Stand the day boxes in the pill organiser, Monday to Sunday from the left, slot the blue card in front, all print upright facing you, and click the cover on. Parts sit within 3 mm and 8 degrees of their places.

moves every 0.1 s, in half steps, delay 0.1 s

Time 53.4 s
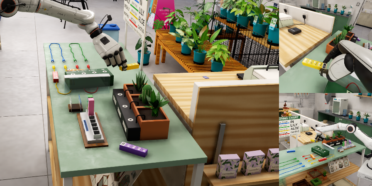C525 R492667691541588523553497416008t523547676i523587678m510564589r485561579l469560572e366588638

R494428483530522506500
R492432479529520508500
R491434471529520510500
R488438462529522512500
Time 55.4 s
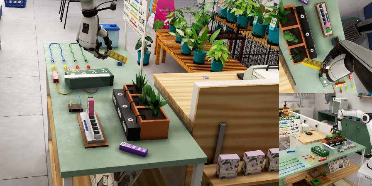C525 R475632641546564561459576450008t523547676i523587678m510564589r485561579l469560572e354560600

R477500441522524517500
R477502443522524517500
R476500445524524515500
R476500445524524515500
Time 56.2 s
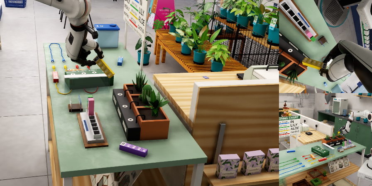C525 R467633616556552564431573501008t523547676i523587678m510564589r485561579l469560572e349557587

R478502449525524511500
R478502451525524511500
R478502451525524511500
R478500451525524511500
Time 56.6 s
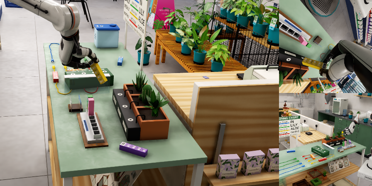C525 R463633604564546562428563528008t523547676i523587678m510564589r485561579l469560572e346556582

R480502453525524509500
R481504453525524509500
R481506453527524509500
R481506453527524509500
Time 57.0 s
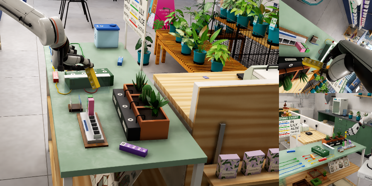C525 R459633593572539558431550552008t523547676i523587678m510564589r485561579l469560572e344555577

R481508455527524507500
R483508456527524507500
R485510456527524507500
R487512456527524507500
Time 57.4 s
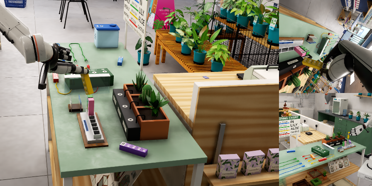C525 R456635581580532550441529576008t523547676i523587678m510564589r485561579l469560572e342556571

R489518456527524507500
R493522459527524507500
R498528464527522507500
R504536470529520508500
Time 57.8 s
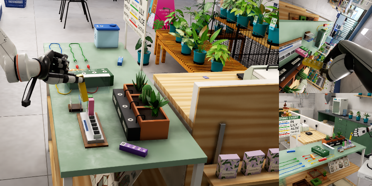C525 R454639572586528542453511588008t523547676i523587678m510564589r485561579l469560572e343557566

R514544482531518508500t501525491i503476491
R521548494531516508500
R524546505525512507500
R521540511517506506500
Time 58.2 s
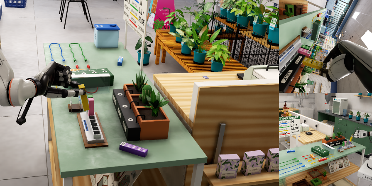C525 R458648567590525537466486593008t523547676i522587678m510563589r485561579l469560572e350564559

R513522510
hold
hold
hold
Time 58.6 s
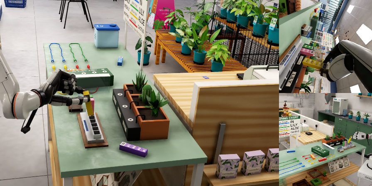C525 R461653568590524537468478592007t522547676i522587678m510563589r485561579l469560572e355568557

hold
hold
R500498504
R499498506
hold
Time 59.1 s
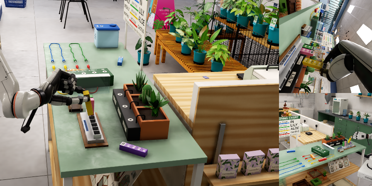C525 R461653568590524536468478592007t522547676i522587678m510563589r485561579l469560572e355568557

hold
hold
R500506514500500498500
R505514527
R506520533
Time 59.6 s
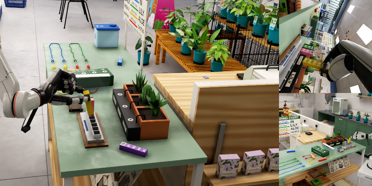C525 R461654570590524537468478592007t522547676i522587678m510563589r485561579l469560572e355568557

R504520533
R501518528
R497518522
R496516514
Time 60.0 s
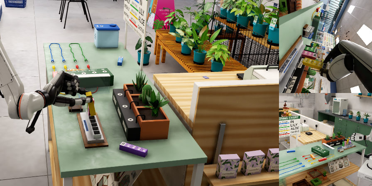C525 R463659577590524536468478592007t522547676i522587678m510563589r485561579l469560572e359569559

R497514508
R498510504
R498506500
R495502495
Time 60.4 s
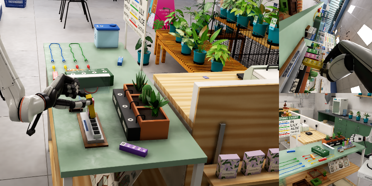C525 R462662578590524536468478592007t522547676i522587678m510563589r485561579l469560572e360570559

R491500491498498500500
R491500489496498502500
R495498489493500505500
R502496502483500510500
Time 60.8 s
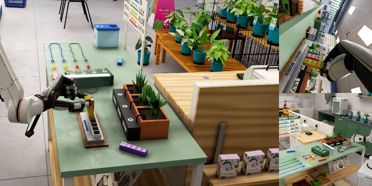C525 R461663576590524537468479592007t523547676i522587678m510563589r485561579l469560572e359570558

R508492515474500515500
R513492524472500519500t499524492i504475491
R513494524474502517500
R511496522476502513500
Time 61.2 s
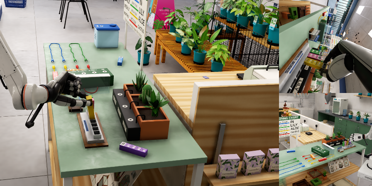C525 R463662579586538532469491595007t524547676i522587678m510563589r485561579l469560572e355565564

R508498519480502512500
R504500515491500505500
R499502510500500500500
R498502504
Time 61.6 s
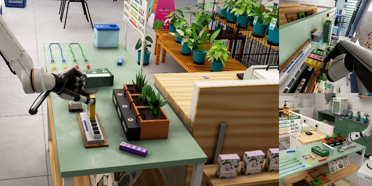C525 R465663582583549526470500595007t523547676i522587678m510563589r485561579l469560572e353561569

hold
hold
R498500502502500498500t500512496i502487496
R498500502504500497500t501500500i500499500
